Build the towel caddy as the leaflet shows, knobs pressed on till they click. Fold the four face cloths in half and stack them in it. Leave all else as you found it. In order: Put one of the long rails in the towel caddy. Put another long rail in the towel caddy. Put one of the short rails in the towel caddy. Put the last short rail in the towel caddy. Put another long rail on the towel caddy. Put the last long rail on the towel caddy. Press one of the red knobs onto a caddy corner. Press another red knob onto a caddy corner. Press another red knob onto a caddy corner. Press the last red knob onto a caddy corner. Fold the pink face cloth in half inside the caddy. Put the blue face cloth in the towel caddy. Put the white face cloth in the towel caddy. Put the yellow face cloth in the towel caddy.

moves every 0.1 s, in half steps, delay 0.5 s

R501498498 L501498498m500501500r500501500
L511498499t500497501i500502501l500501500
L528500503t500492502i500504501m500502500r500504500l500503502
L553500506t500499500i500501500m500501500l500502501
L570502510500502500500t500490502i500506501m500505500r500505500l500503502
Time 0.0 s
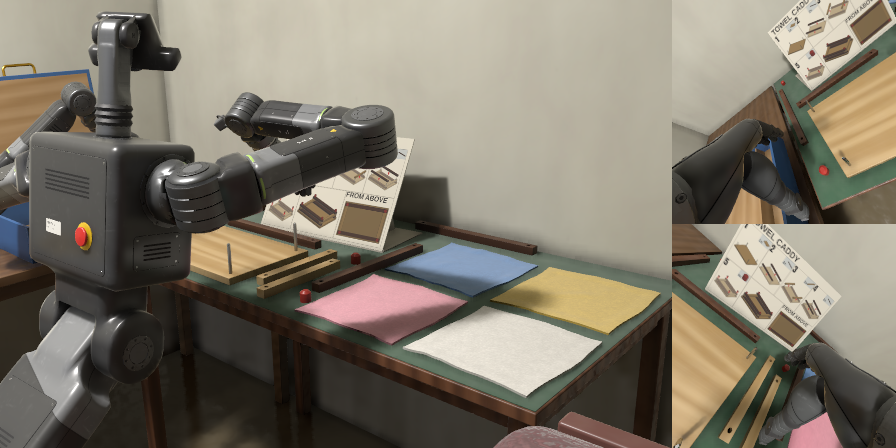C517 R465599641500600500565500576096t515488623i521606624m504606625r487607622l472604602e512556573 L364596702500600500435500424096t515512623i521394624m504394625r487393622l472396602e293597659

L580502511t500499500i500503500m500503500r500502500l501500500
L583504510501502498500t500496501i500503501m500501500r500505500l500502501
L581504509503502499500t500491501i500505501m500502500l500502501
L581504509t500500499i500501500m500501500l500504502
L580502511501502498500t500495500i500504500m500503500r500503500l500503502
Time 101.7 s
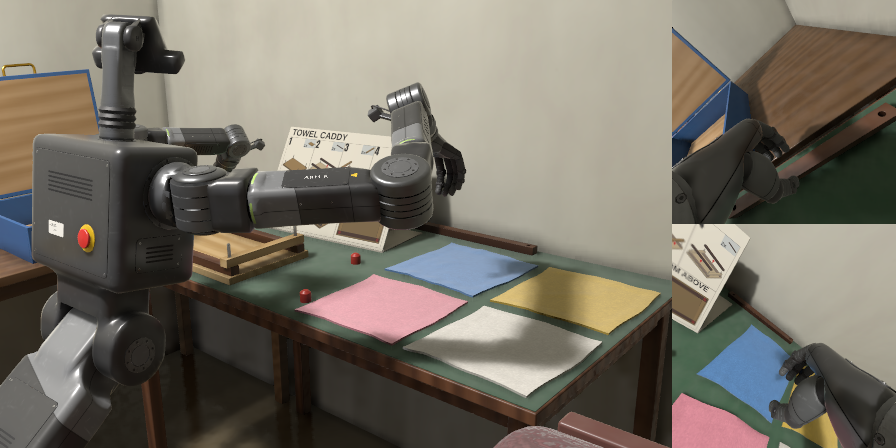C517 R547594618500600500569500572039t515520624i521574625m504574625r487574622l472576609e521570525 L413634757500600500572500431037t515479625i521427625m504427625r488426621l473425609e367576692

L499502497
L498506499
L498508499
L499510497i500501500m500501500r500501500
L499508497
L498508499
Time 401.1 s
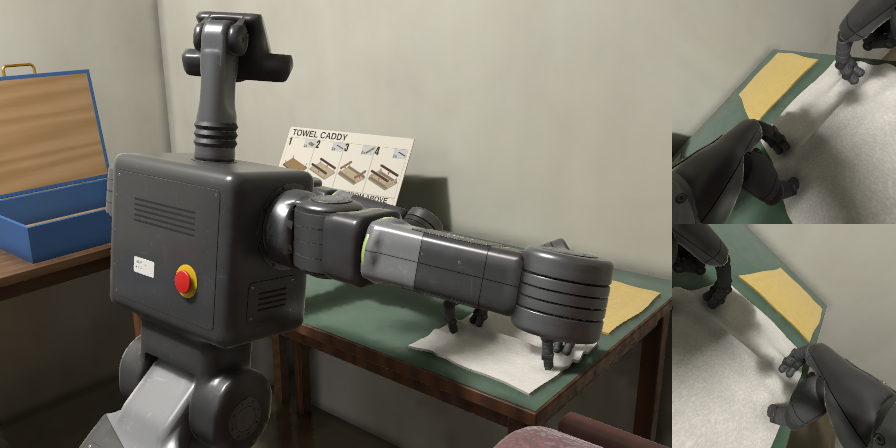C517 R586643525500600500560500580045t515517624i523577625m507577624r490541564l479539558e554575431 L554643559501600500416501445044t515482624i523424625m506422625r490460565l479461559e475591601

Rt499490501i500504500m500506501r500500502l500500502 L497504501
Rt499487501i500507500m500509501l500499503 Lm500494501
R498506499t499486501i501508500m500510501r500500502l500499503 Lt501503500i500498500m500497501
Rt500487501i501508501m500509501r500500502 L499502502t501494500i500503500m500502500r500500499l500500499
Rt500489500i501507500m500508500r500500502l500500502 Lt501489499i500506500m500505499r500500497l500500497
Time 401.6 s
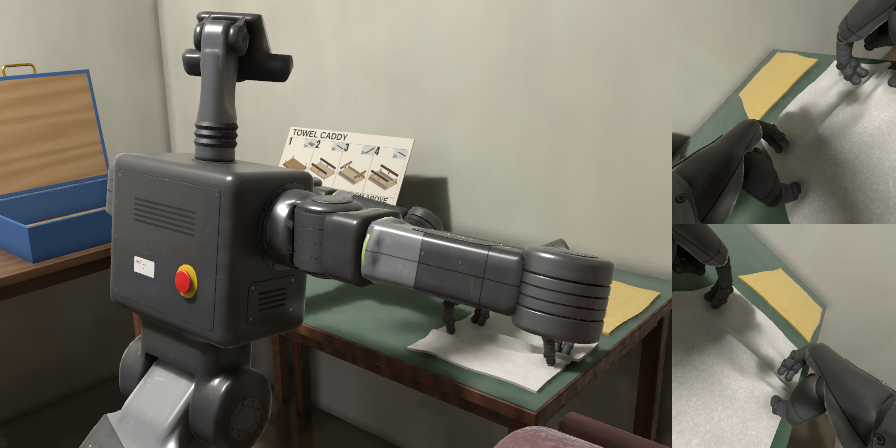C517 R586643525500600500560500580031t516526623i523573625m507571624r490540560l479539555e554575431 L554643559500600500416500445054t515488624i524419625m506420625r490460566l479461560e475590601

Rt500489500r500500502 L497504501t501486499i499507500m500506499l501500497
Rt500490500m500505501r500500502 L497504501r500500497
Lt500494500i500505500m500504500r500500497l501499498
Rt500490500i500505500m500506501 Lt500498500r500500498l500500498
R498504499i500505500 Lt500502500i500501500m500500501r500500499l500500499
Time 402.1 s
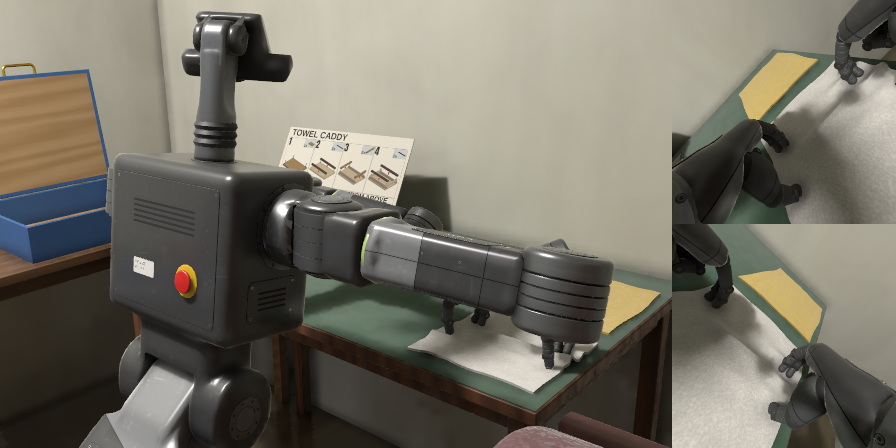C517 R586643525500600500560500580048t515517624i524580626m506579625r490540564l479539558e554575431 L554643559500600500416500445055t515489624i524418625m506420625r490460566l479461559e475590601

L498506499t499507500i500497500m500495501r500500502l500500502
R498502499 Lt499510501i500494500m500492501l500500503
Lt499510501i500493500m500491501l500500503
Rt500495500 L497506501t500510500i500493500m500491500r500500502
Rt500503500i500499500m500500501 Lt500510500i500494500r500500502l500500502
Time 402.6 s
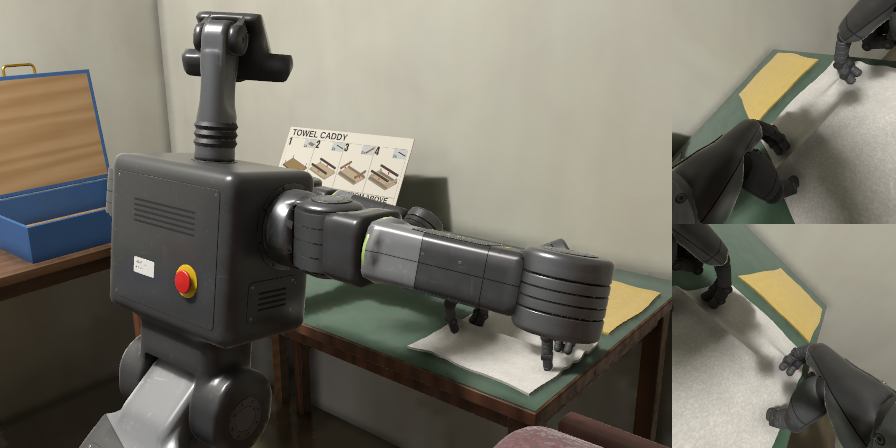C517 R586643525500600500560500580059t515509624i524583625m506583625r490540566l479539559e554575431 L554643560501600500416501445040t516479624i524423625m506425624r490460561l479460555e475591601

Rt500509500i500495500m500497500r500500498l500501499 Lt500510500m500494500r500500502
Rt501514499i499493500m500494499r500500497l501500497 Li501496500m500495501
Lt500508500r500500501
Rt501509500i500496500m500495500r500500498l501500498 Lt501509500i501495500m500494501
R498504499t500502500i500499500m500500501l500501500 Lm500494501
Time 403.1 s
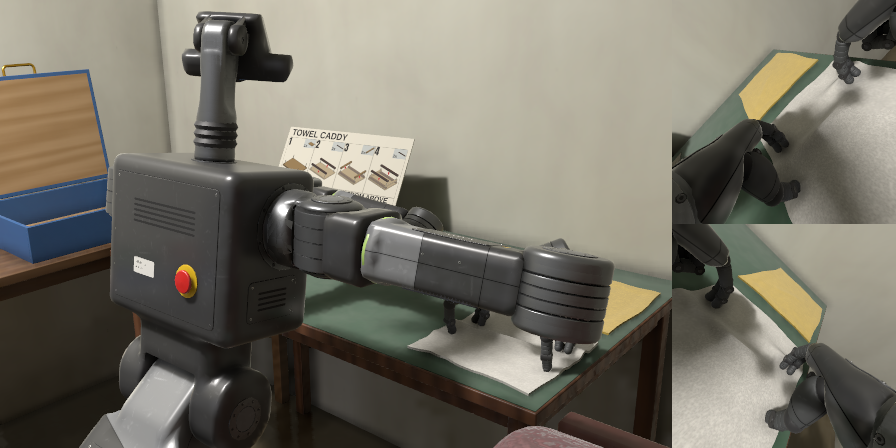C517 R586643525500600500560500580062t515508624i524585625m506584625r490540566l479539559e554575431 L554643559500600500416501445053t515486624i523418625m506418625r490460564l479461558e475591601

Rt500495501i500502500m500503501r500500502l500500501 L497504501t501509500
R498506499t500492500i500504500m500505500l500500502 Li500496501
Rt500491500m500506500 L497504501t500509500
Rt500489500i501505500m500506500r500500502l500500502 Lm500494501
Rt500489500m500505501 Lt500504500m500498501
Rt500490500m500505501 L497504501t500494500i500501500m500503500r500500499l501500499
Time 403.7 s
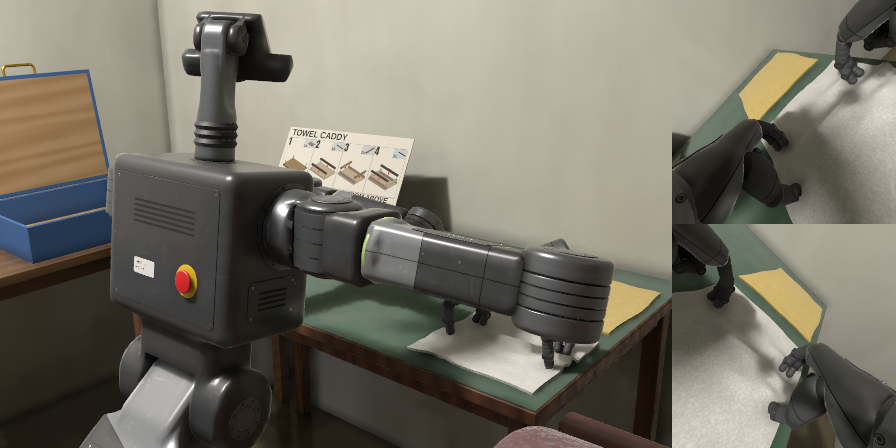C517 R586643525500600500560500580047t515518624i523580625m506579625r490540563l479539556e554575431 L554643560500600500416501445058t515489624i524415625m506416625r490460566l478461560e475591601

Rt499491500i500504500 Lt501484499i499506499m500508499r500500497l501500498
Rt499492500m500504501 L497502501t501475497i499510499m500512498l501500497
Li499510499m500512498r500500497
R498504499i500502501 L497504501t501487498i500508499m500509499r500500497l500500497
Rm500504502 Lt500497500i500507500m500506500r500500497
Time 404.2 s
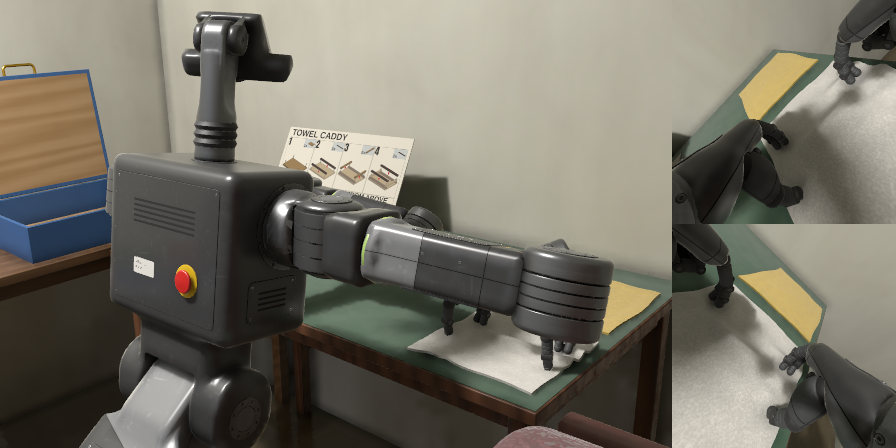C517 R586643525500600500560500580057t515511624i524584625m506584625r491540566l479539559e554575431 L554643560500600500416501445064t515493625i524414626m506413625r490460566l478461560e475591601

Rm500505502 Lt500502501i500505500r500500497l500500498
R498504499t500496500 Lt499503501m500502501r500500497l500499498
Ri501502500 Lr500499498
Rt500499500i500503499m500501500 Lt499504501r499498500
Rt500506500i500500499m500497499r500500499l500500499 Li500503500r499499502l500500501
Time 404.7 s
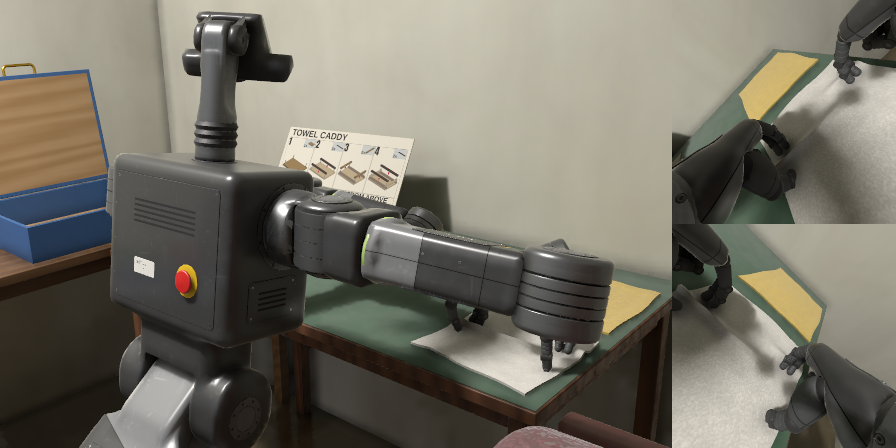C517 R586643525500600500560500580062t515508624i524585626m506584625r491540566l479539559e554575431 L554643560500600501416501445030t516470622i523423625m506426624r490460562l479460556e475591601

R498502499t501512500i500497500m500495499r500500497l500500497 L496500499t499504501r500500503l500501502
R498496499m500495499l501500497 L496494499i500502500r500500503l501501503
R498490499t500509500m500495500r500500497 L496490499t500504501r500500503
R497486501t500504500i500497500m500496500r500500497l501501498 L498486499l501500502
R497486501i500497500 L498486499r500500502
Rt500495500i500500499m500504501r499501503l499500503 Lt500504500m500497500r500500502l500500502
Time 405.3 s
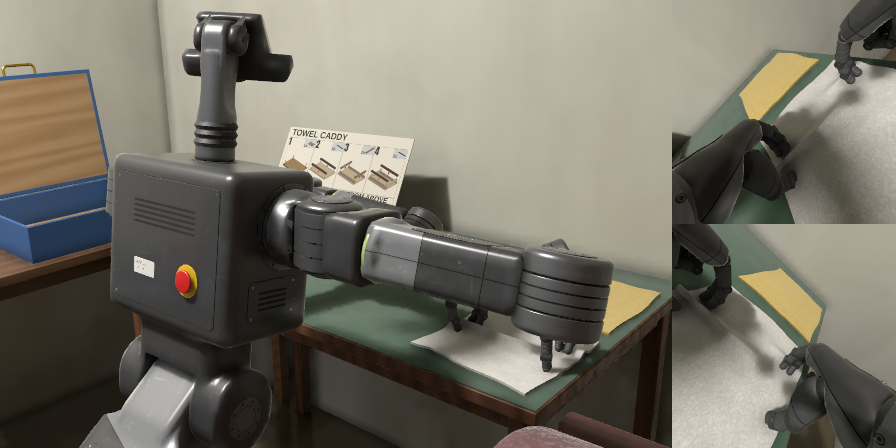C517 R586643525500600500560499580063t515507624i524585625m506584625r491540566l479539559e554575431 L554643560501600501416501445030t516472623i523425625m506428625r490459559l478459554e475591601

Rt500492500i500503500m500507501l499500503 Lt500510500i500494500m500492500r500500502
Ri500504500 Lt500514500i500489500m500487500r500500502l500500502
Rt500496500m500503500r500500502l500500502 Ll500501501
hold
hold
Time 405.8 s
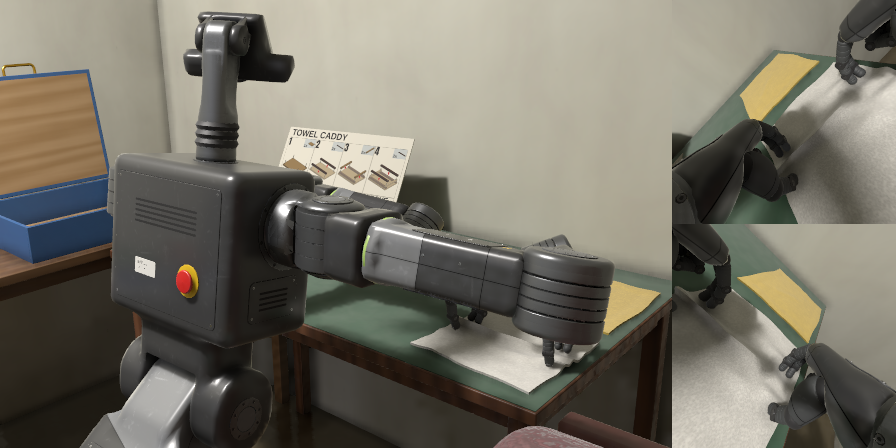C517 R586641525500600500560500580048t515517624i524581626m506577625r491540561l479540555e554575431 L554641560500600500416500445033t515476624i523427625m506429625r490459563l479460557e475590601

R499498502503498499500t500502500m500499500 L499498502501500498500t500493500i500504500m500504501
R503498505503498497500t500507500i500498500m500497499r500500499l501500499 L501498504501498496500t500493500i500505500
R504498508t500502500m500498500r500499500l501500500 L503498505i500505500m500505500
R504498508t500504500m500498500 L501498504501500498500t500497500i500505500m500505500
R501498504t500498500m500501500r500500501 L501500503t500494499i500503500m500504499
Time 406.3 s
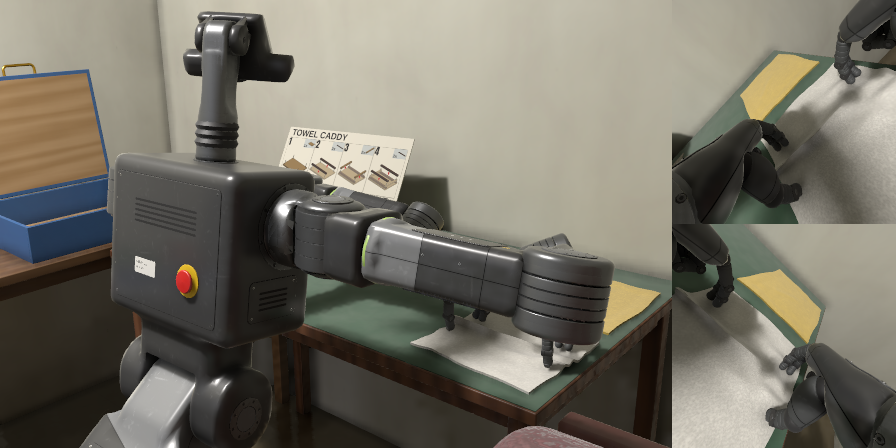C517 R586641525500600500560500580060t515509624i524584626m506584626r490541566l478539559e554575431 L554641560500600500416500445059t515490624i523416625m506416625r490459566l479461560e475590601

R499500502 Lt500499500m500502500
R498502499m500501500 L498502499t500496500i500503500m500503500
L496502499t500502500i500501500m500501500
hold
Lm500499500
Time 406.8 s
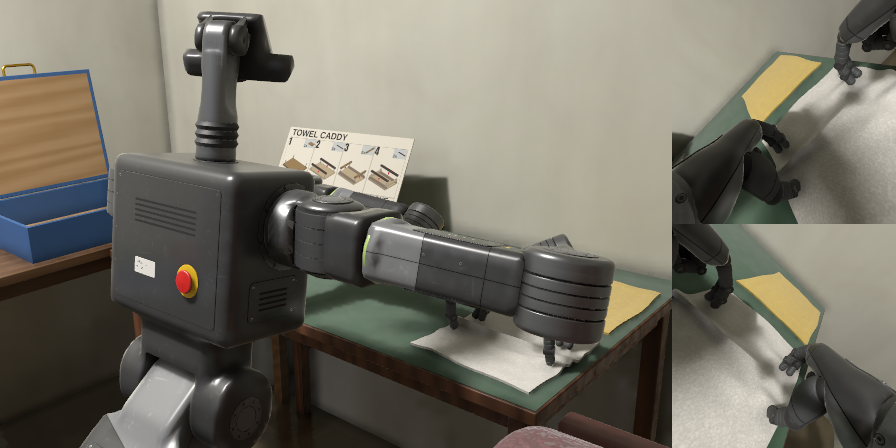C517 R587641526501600501560498580054t515513624i524583626m506582625r490540566l479539559e554575431 L555641560502600501417502445047t515484624i523422625m506421625r490459566l479461559e475590601

L497498501
hold
hold
R497500501 L498500499
R497502501 L498502499
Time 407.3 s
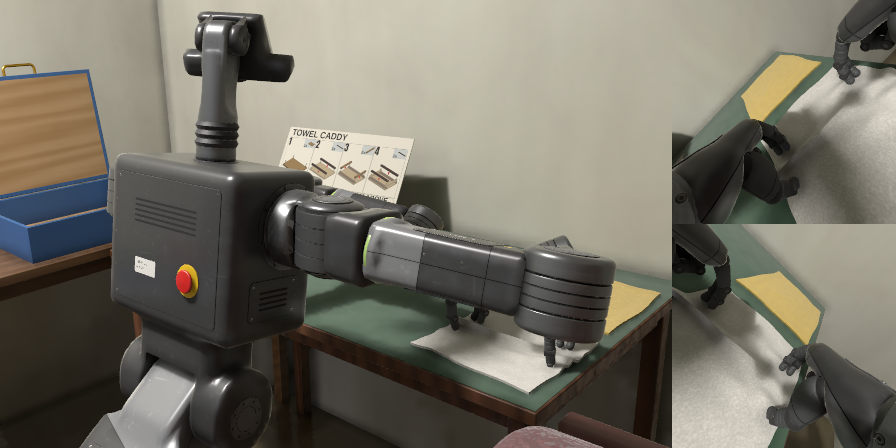C517 R588642526501600501560498580056t515512624i524583626m506583625r490540566l479539560e555575432 L555642560502600501417502445042t515482624i523425625m506425625r490459566l479461559e475590601

R497504501 L498504499
R498504499 L498504499
R496506499 L498506499
R496506499 L498506499
hold
R498504499m500499500
Lt500500501i501499500
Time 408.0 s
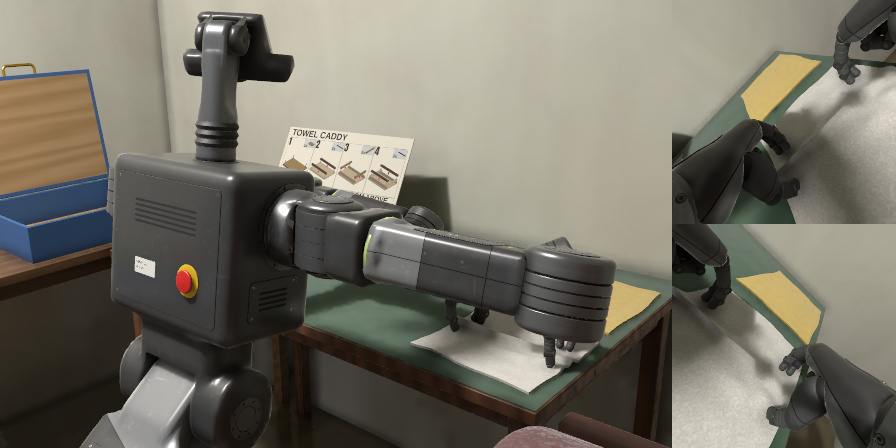C517 R588642527501600501560498580056t515512624i524583626m506583625r490540566l479539560e555575432 L555642561502600501417502445043t515483624i523424625m506424625r490459566l479461559e475591601

L497506501
Rt501499500
L497506501
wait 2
Rt500502500i500499500m500499500 L497504501t500497500i499501500m500501500
Rt501508500i500496500m500496500r500500498l500500499 Lt501492499i499503500m500503500r500500498l500499499
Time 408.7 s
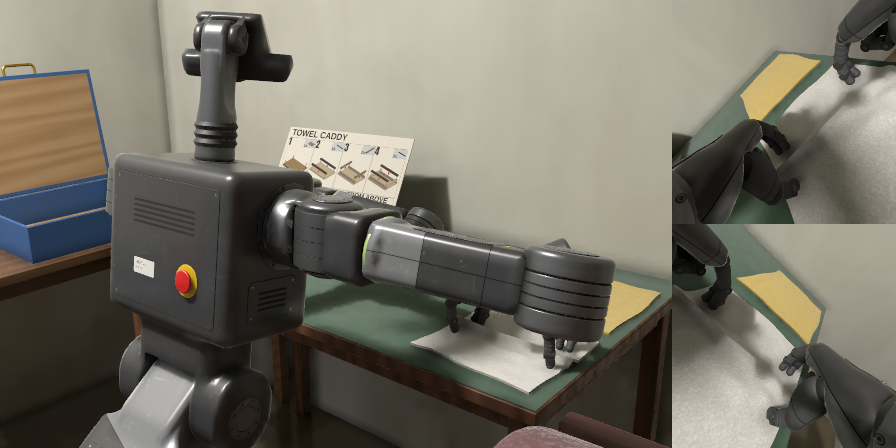C517 R588643526501600501560498580056t515512624i524583626m506583625r490540566l479539560e555575432 L555643561502600501417502445044t515483625i524424625m506424625r490459566l479461559e475591601

R498506499t501514499i500494500m500494499r500500497l500500497 Lt501489498i499505499m500505499r500500497l501500497
R498504499t501515499i500493500m500493499 Ll501499497
Rt501519497i499491499m500491498r500500497 Lt501488498i500505499m500505499r500500497
Rt501513498m500493499r500500497l501501498 Lt500492499r500500497l501499498
Rt500506499l501501498 L497504501t500496500i500502500m500502500l500500498
Rt500499501i500496500m500497501r500500497l501501498 Lt500499500r500500497l500500498
R496504499t500497501i500497500m500499501r500500497l500500498 Lt500501501l500500498
Rt500497501r500501498l500500498 L497506501t500502501i500500501m500500501r500499499l500499499
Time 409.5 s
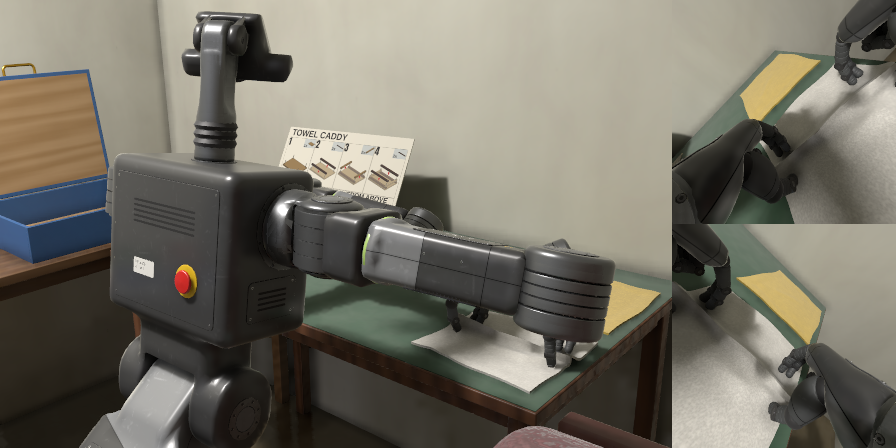C517 R588643526501600501560498580043t515520624i524578626m506577625r490540564l479539557e555575432 L555643560502600501417502445032t515476623i523428624m506428624r490459563l479461557e475591601

Rm500499500 Lr500499501l500500501
R496506499t500496501r500501501l500500501 Lr500500502l500500502
Ri500499500m500500501 Lt500502500
Rt500493501i501501500m500502500r500500503 Lt500504500m500499500r500500502l500500502
Rt500490501i501504500m500505500r500499504l500500502 L496504501t500505500i500498500m500498500r500501504l500500503
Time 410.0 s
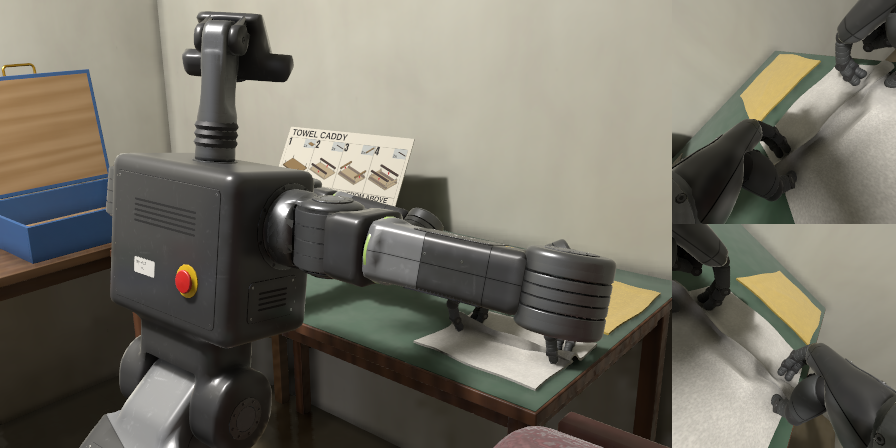C517 R588643527501600502560498580029t516528623i523573625m506572625r490540560l479540554e555575432 L555643561502600501417502445027t515472623i523430624m506430624r490459559l479460554e475591601

Rt500489501m500505500r500499505 Lt500506501r500501505
Rt499488502i500505501m500505501r500500504 L496506501t500506501i501497500m500498501r500501503
Rt499487502i500505501m500504501r500500502l500500502 Lt500507501m500498501r500500502l500500501
R497504497t499487502 Lt499508502m500497501l501501502
Rt500487501i500504500m500503501 Li500497501
Rt500488501l500500501 Lt499509502
Rt500488500l501499502 L496506499
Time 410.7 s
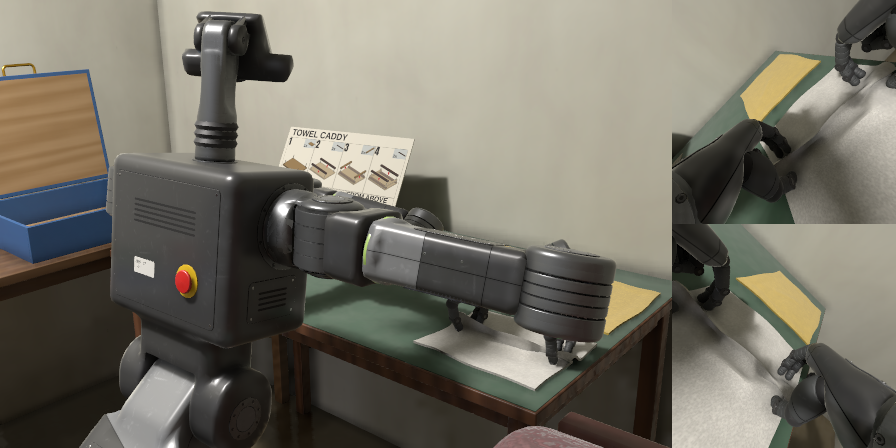C517 R588643527501600502560498580033t515526623i524573625m506574624r490540564l478540556e555575432 L555643561502600501417502445028t515473623i523430625m506430624r490460564l478460558e475591601

Rt500499500i500499500m500499500 Lt499505501i500501500m500500501
Rt500507499i500496500m500497499r500500499l501499500 Lt499505501i500502500m500501501
R497504497t501514498i500493499m500494498r500500497l500500497 Lt499506501
Rt501520496i499491499m500491498 L496506499i500502500
Rt502525494i499489498m500489497r500500497 Lt500501500m500502499
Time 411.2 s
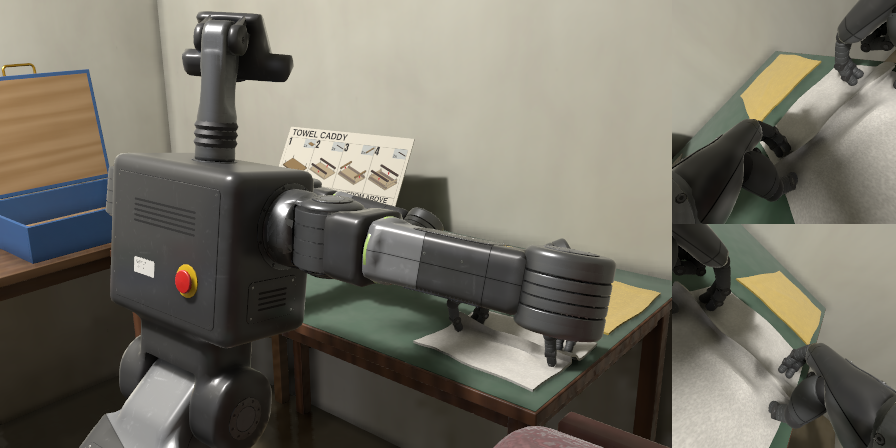C517 R588643527501600502560498580044t515519624i523578625m506578625r490540566l478540558e555575432 L555643561502600501417503445031t515474624i524428626m506428625r491460566l479461560e475591601

Rt502517496i499491499r500500497l501501498 Lt500495499i500504499m500504499r500500498l500500498
R498504499t500505500i500494500m500496500l501501498 L494504498t501491498i499505499m500505498r500500497l500500497
Rt499497502i500498500r500500497l501501498
Rt499494502r500500497l500500498 L496506501m500503499r500500497l501500497
R496506499t499495502i501499500m500500501l500500498 Lt500498500i500502500m500501500r500500497
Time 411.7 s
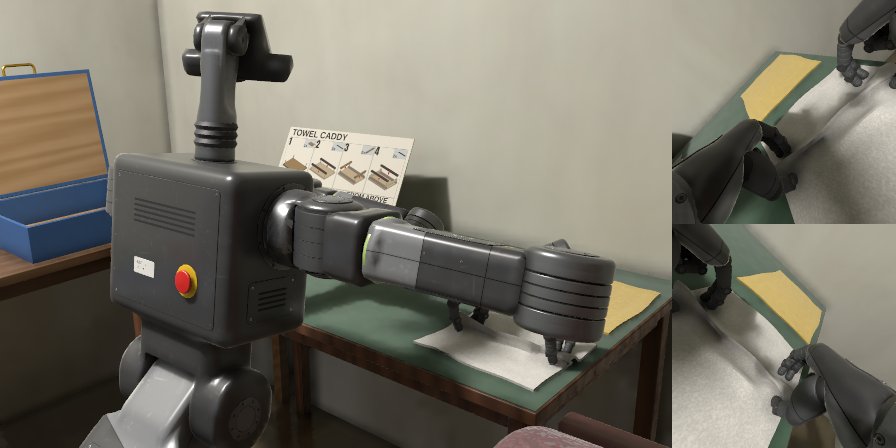C517 R588643526501600502560498580026t515530622i523572625m506571624r491540563l479540557e555575432 L556643561502600501417503445031t515475624i524429626m506429626r491460566l479461560e475591601

Rt499495502r499501499 Lt500501501i500501500m500500501l500500498
Rt499494502i501501501m500501501r499502500 Lt500502501r499499498l500499498
Rm500502501l500500501 L497506501t499500500m500501500
Rt499491502i500503501m500503501r500500503l501499503 Li500502500m500501500
Rt499488502i500504501m500505502r500499504l500499503 Lt500501500i500501500r500499500l500500501
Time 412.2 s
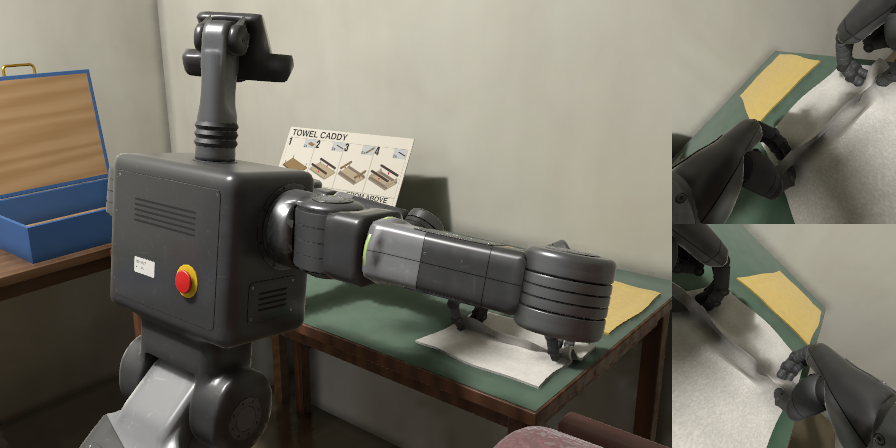C517 R588643527501600502560498580015t516537621i523567624m506566623r491540559l479541554e555575432 L555643560502600501417502445020t516469623i523433625m506434624r491460563l479461556e475591601

Rt499488502l501498504 L496506501t500502501m500500501r500499501
Rt500487502i501505501m500505501r500500502 Lr500500502l500501502
R498504499t500487502i501505501m500505501r500500502l500499502 Lm500499500r500500502l500501502
Rt500487502i501506501m500505501r500500502l500500502 L496508501r500500502
Rt500488501m500504501r500500502 Lr500500502l501500502
R497506497t500491501i501502500m500501501r500500502 L496506501t500499500i500502500m500502500r500500501l501500501
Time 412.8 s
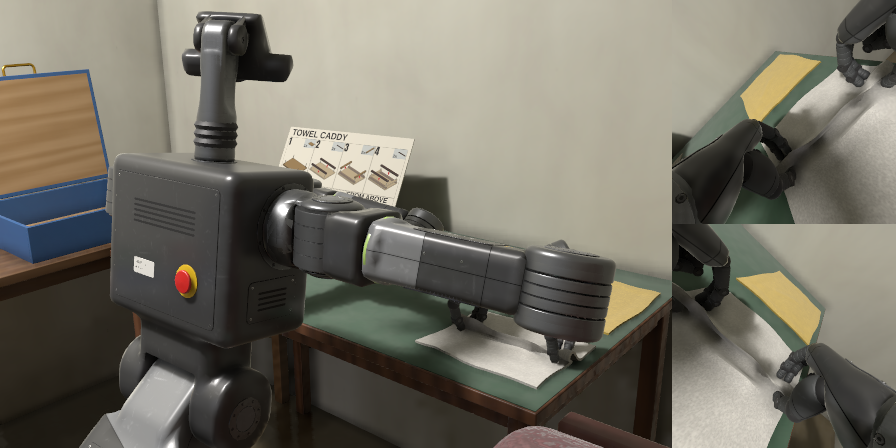C517 R588643527502600502560497580020t515532623i523567625m506568625r490540562l479540556e555575432 L555643561502600501417503445020t516469623i523433625m506434624r490459560l479460555e475591601

Rm500500501 Lt500497500i500503500r500500498l500499499
Rt500498501i500499500m500499500 Lt500493498i500505499m500505499l500500498
Rt501509498i499495499m500496498r500500499 Lt501488496i499508498m500507498r500500497l500500498
Rt501519496i498490498m499491497r500500497l500501498 Lt500490497i499506498r500500497l501499498
Rt502527491i498486496m499487495l501500497 Lt500495499i500504499m500503499l501499498
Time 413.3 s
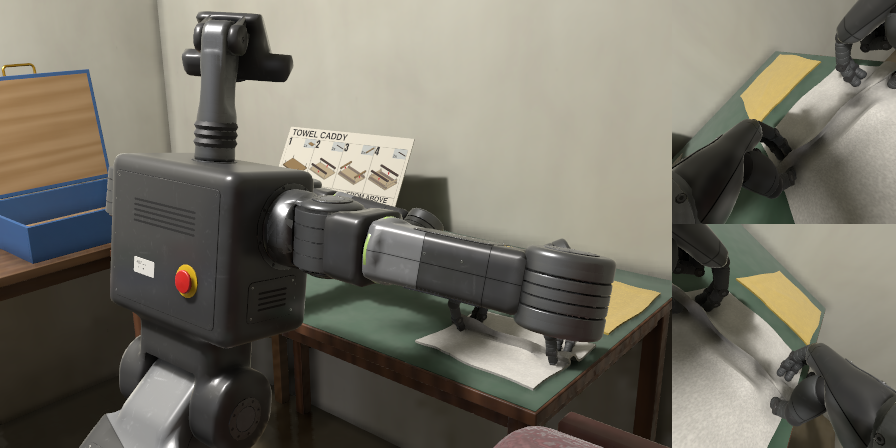C517 R588643527501600502560498580033t515524624i524571626m506572625r490540565l479538559e555575432 L555643561502600501417503445020t516469624i523433625m506434624r490459564l479461557e475591601

R498504499t503525491i499487496m499488496r500500497l501501497 Lt500495499i500504499m500503499r500499497l501499498
Rt502516494i499489497m500491497r500500497l501501497 L496506501l500500498
Rt501508498i499492499m500494499 Lr500499498l500500498
R499504497t500505499i499494499m500496499r500500497l500500498 Lt500497499m500502500r499499498l500499498
Rt499502500i500495499m500497500l500500498 Lt500499500i500503500m500501500
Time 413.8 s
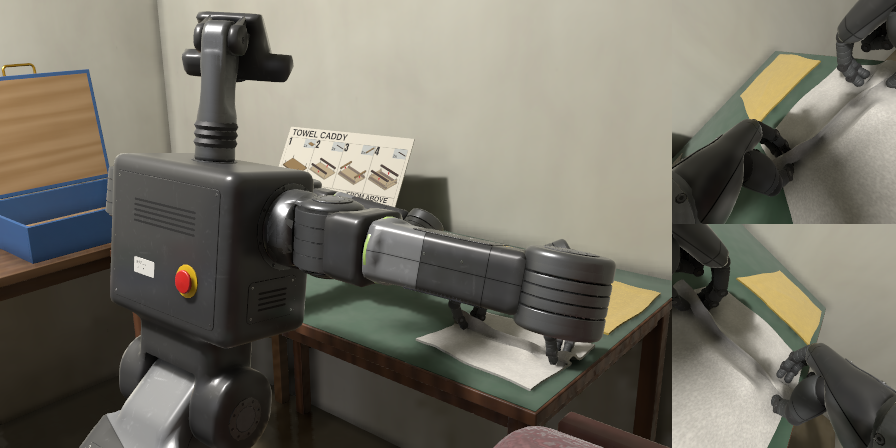C517 R588643527501600502560498580019t515533622i523566624m506566624r490540564l479539558e555575432 L555643561502600501417503445008t516461621i523437624m506439623r490459560l479460555e475591601

Rt499499501i500496500r500501497l500500498 Lt500500501i500502500r500499499l500499499
R497506497t499497502i500498500m500499501l500501498 Lt499501501m500500501
Rt499496502 Lt499502501i500501500r500500501l500500501
Rt499497501i500499500m500500501 Lt500499500i499503500m500501500
Rt499495502i500501501m500501501r500500503l501499503 Lt499500500
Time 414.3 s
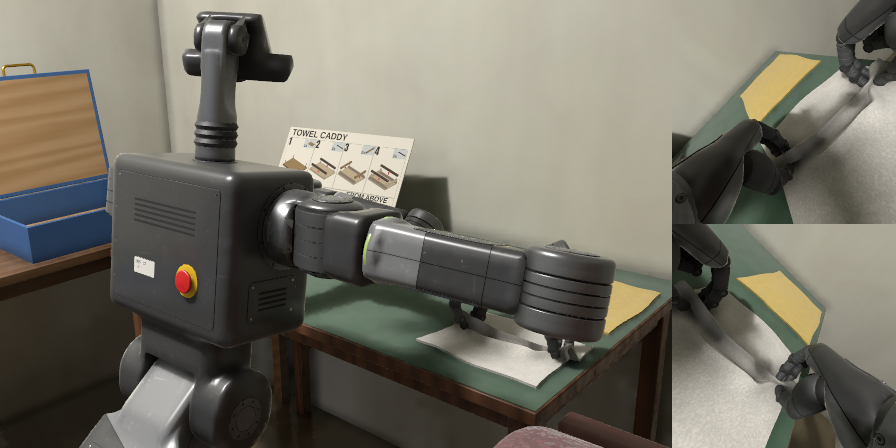C517 R588643527501600502560498580005t517542620i523561624m506561623r490540560l479540554e555575432 L555643561503600501417503445007t516461622i524438624m506439624r490458557l479459552e475591601

R497506497i500502501m500502501r500499509l500498508 Lt500496499i499505499m500503499
Rt499500500i501500500m500499500r500499506l500499506 Lt500493498i499506498m500505499r500500499
Rt500506498i500497499m500496499r499500501l500500501 Lt501487495i499509497m499507497
Rt500511496i499494498m500494498 Lt501485494i499510497m499508497r500499499l500500499
Rt501518493i498490497m500491496r500500497 Lt502480491i498512496m499511495
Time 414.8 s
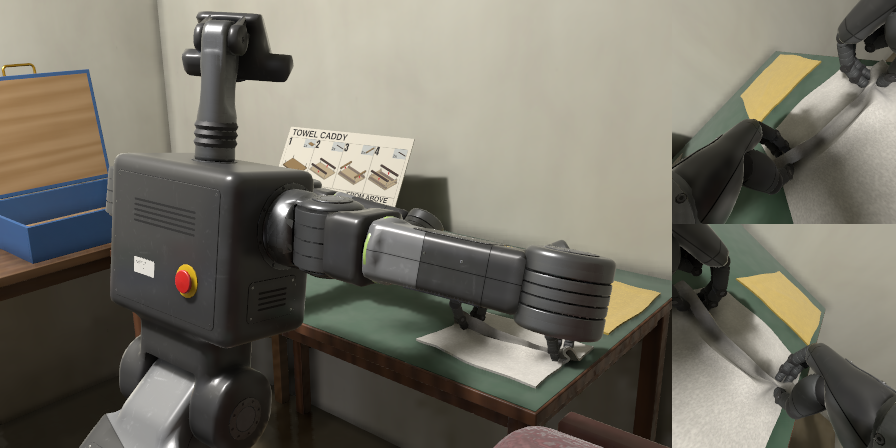C517 R588643527502600502560497580008t516538622i523561625m506561624r490541557l479541552e555575432 L555643561503600501417503445007t516461623i523438625m506440624r490458557l478458552e475591601

R497504497t502521491i498488496m500489495r500500497l501501498 Lt502480491i498513496
R497504497t502520491l501501498 Lm500511495r500500499
R497506497m499489496r500500497l501501498 Lt503480490i498513495
Rt501520491i498488496r500501497l500500498 Lt503479490i498514495m499511495
Rm499488495l500500498 L494506498
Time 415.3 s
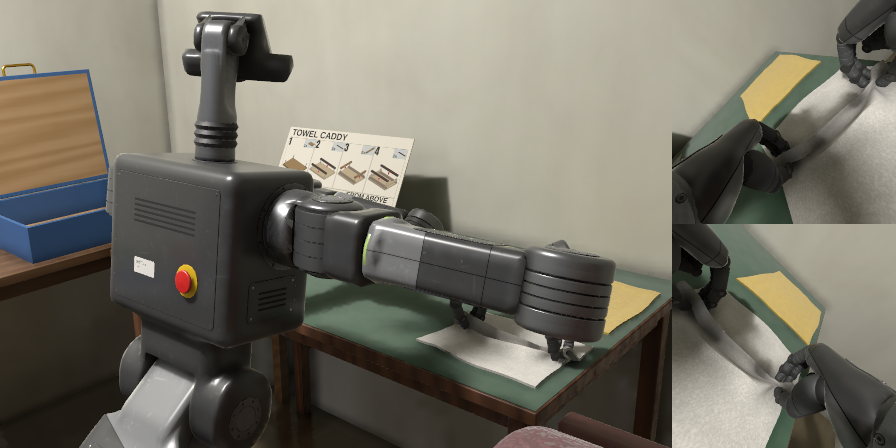C517 R588643527502600502560497580005t517540622i523560624m506560624r490540562l479539556e555575432 L556643561503600501417503445004t516459622i524440625m506441624r490457557l478458552e475591601

Ri499487496r500501498l500500498
Rt502521490i499487495l500501498 Lm500511495
Rr500501499
Rm499488495
Rr499501499 Lt502479490m499511495
Rr499501499
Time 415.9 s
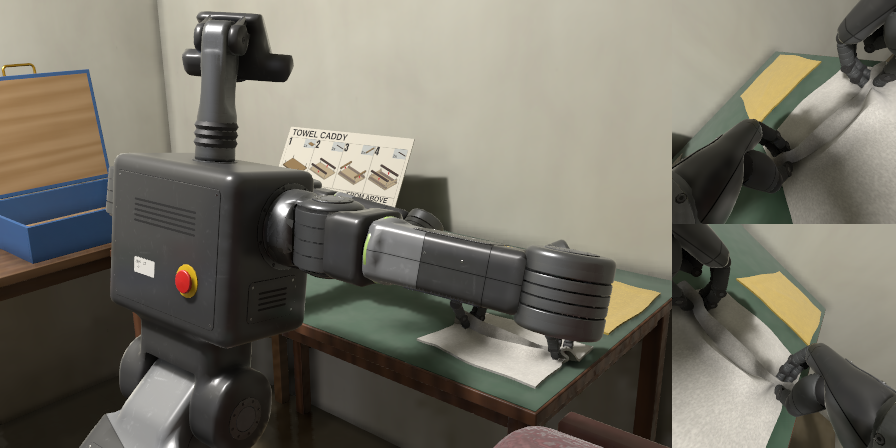C517 R588643527501600502560497580002t517543622i523560625m506559624r490541558l479540553e555575432 L556643561503600501417503445001t516458622i524441625m506443624r490457556l478458551e475591601

hold
Ri498487495 Li497514495
hold
R497504497
R497496497 L494498500t502478490
R497484497 L494486500
R497470497 L494472500
R496458499m500488494 L496460501m499512495
R498452499 L496454501i498515495
R498452499 L497454501499500502500
R497454501 L497454501t503477489
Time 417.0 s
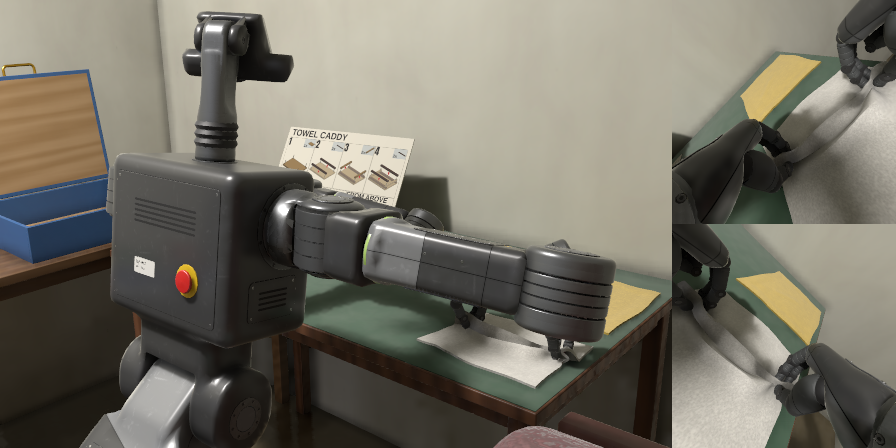C517 R588643527501600502560498580001t517543622i524559625m506559624r490543556l478541551e555575432 L556643561503600501417503445001t516458622i524441625m506443624r490457556l478458551e475591601

R497454501t501522490 L497454501m500512494
R497454503 L495456503i496514494e504472499
R497454503 L496456505e504468501
R496454507497498501500i497486495m498487494 L496456507t502476489e503460503
R495456509 L495456509499498502500e501452504
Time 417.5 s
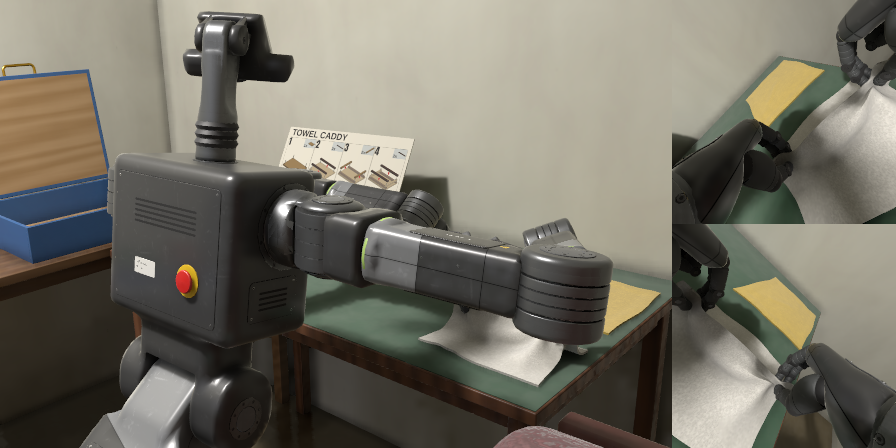C517 R588633526501600501560498580001t518543622i524559625m507558624r490543556l478541551e554574430 L555634561502600501417502445000t516458622i525442625m506444624r490457556l478458551e475587602

R496454511 L494456513e498454506
R494456511 L491456514i497515494m498513494e496456507
R494456513t501523489 L491456514e493454508
R493456517 L491456514e491458508
R493458517 L491458516e492456504
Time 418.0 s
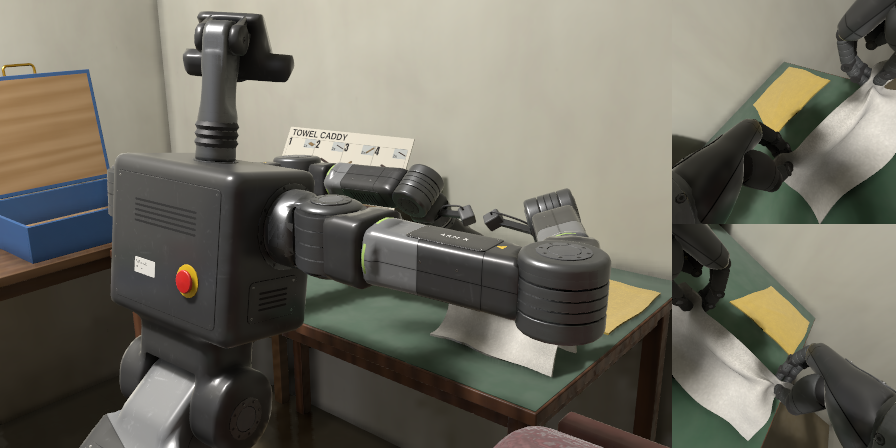C517 R587622527501600501559499580001t518543622i524559625m507558625r490543556l478541551e554574431 L555623561501600501417501445000t516458622i524443625m507444624r490457556l478458551e476580603

R493458515 L493458517m500513493e491450503
R493458515 L493458517499500502500e491458503
R493458515 L491458516e490470505
R493456517 L491458516e488466505
R493456517497498501500 L491458516e487458502
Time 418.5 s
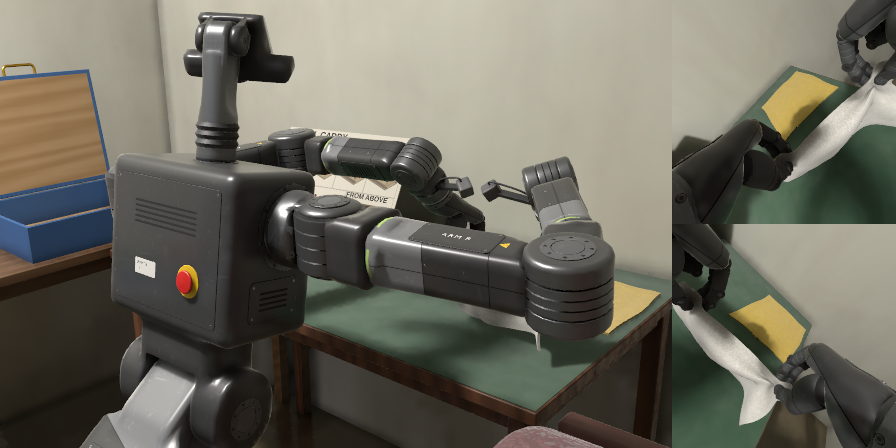C517 R586611531500600500559499581001t518543622i524559625m506558625r490543556l478541551e557573434 L554612565500600500417501444000t516458623i524442625m505444625r490457556l478458551e474568605

R493456517 L493456517e487464502
R493458515 L493458517e491476501
R494466513 L492468512e493484502
R495476509 L493478508
hold
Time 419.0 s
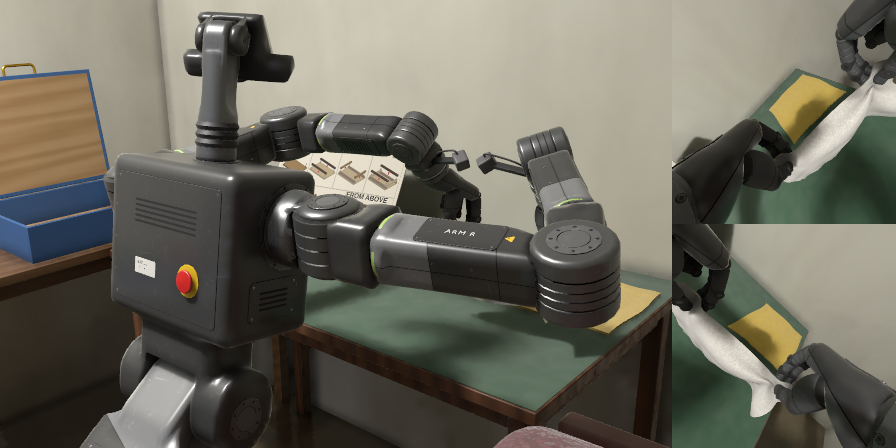C517 R585601535500600500559500581001t518543622i524559625m506558625r490543556l478541551e560572439 L552602569500600500417500444000t516458623i524442625m506444625r490457556l478458551e471558607

R498494499
L496498499
hold
hold
hold
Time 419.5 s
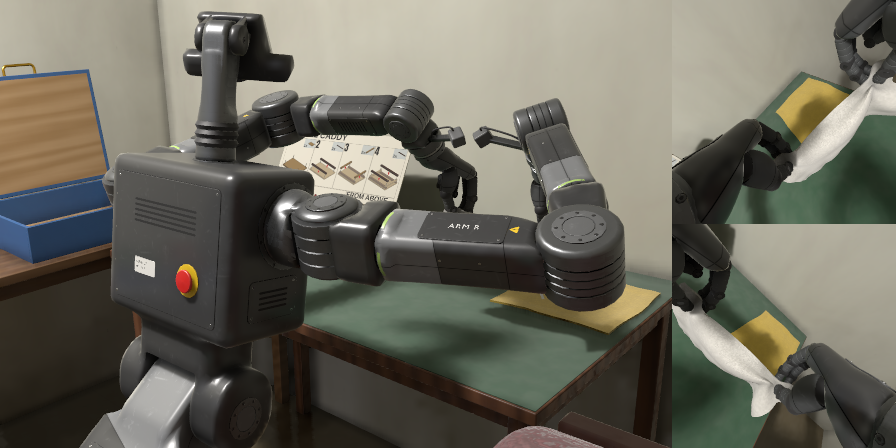C517 R584592538500600499558501581001t518543622i524559625m506558625r490543556l478541551e564570445 L551593572499600500417500444000t516458623i524442625m506444625r490457556l478458551e468551608

hold
hold
hold
hold
hold
